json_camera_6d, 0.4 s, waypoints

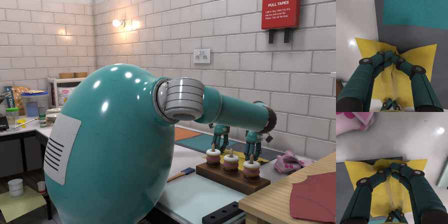R 377 218 1299, -6 99 14, -76 5 -64, 0, tips 0 -9 146, 12 4 147, -12 6 148. L 257 194 1438, -7 99 14, 79 -3 62, 0, tips 0 6 145, 12 -5 147, -12 -7 147. Base. Camera 1246, -2 -98 -19
{"right": {"position": [0.377, 0.218, 1.299], "rotation": [0.643, 0.148, -0.752, -0.764, 0.045, -0.644], "gripper": 0.000, "thumb": [0.000, -0.009, 0.146], "index": [0.012, 0.004, 0.147], "middle": [-0.012, 0.006, 0.148]}, "left": {"position": [0.257, 0.194, 1.438], "rotation": [-0.613, -0.151, 0.775, 0.787, -0.031, 0.617], "gripper": 0.000, "thumb": [0.000, 0.006, 0.145], "index": [0.012, -0.005, 0.147], "middle": [-0.012, -0.007, 0.147]}, "base": [0.000, 0.000, 0.000]}

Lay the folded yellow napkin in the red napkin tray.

{"right": {"position": [0.378, 0.212, 1.298], "rotation": [0.642, 0.147, -0.753, -0.764, 0.045, -0.643], "gripper": 0.000, "thumb": [0.000, 0.004, 0.139], "index": [0.012, -0.005, 0.142], "middle": [-0.012, -0.007, 0.142]}, "left": {"position": [0.257, 0.187, 1.438], "rotation": [-0.614, -0.152, 0.774, 0.786, -0.032, 0.617], "gripper": 0.000, "thumb": [0.000, -0.007, 0.139], "index": [0.012, 0.006, 0.142], "middle": [-0.012, 0.005, 0.142]}, "base": [0.000, 0.000, 0.000]}
